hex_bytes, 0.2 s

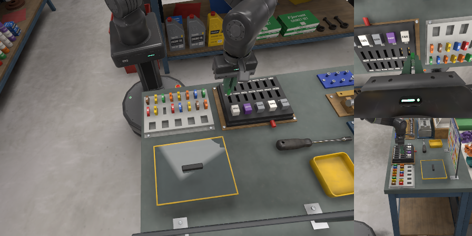R 125 484 395, -1 100 0, -100 -1 -9, 8. Base. Camera 588, -8 86 51, 100 9 0

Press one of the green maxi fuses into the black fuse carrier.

7FA5837FF800800800FFF800800800
